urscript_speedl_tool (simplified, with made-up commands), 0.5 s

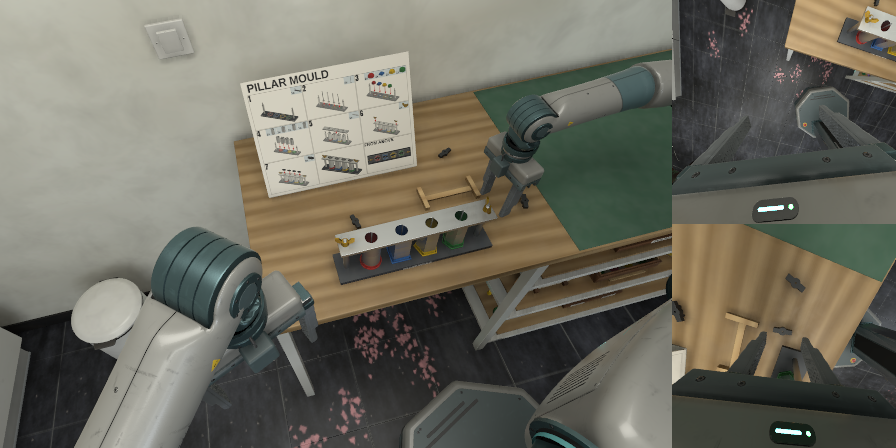R 346 830 608, 0 100 0, 41 0 -91, 64. L -121 567 155, 0 100 0, 79 0 62, 128. Base. Camera 897, -4 83 55, 100 5 0

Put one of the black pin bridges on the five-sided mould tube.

right: speedl(in_tool([0.002, -0.001, 0.022, -0.01, 0.00, 0.03]), a=5)
right: rq_move(127)
left: speedl(in_tool([0.000, 0.000, 0.000, 0.00, 0.00, 0.00]), a=5)
left: rq_move(0)
set_base([0.000, 0.000, 0.000])
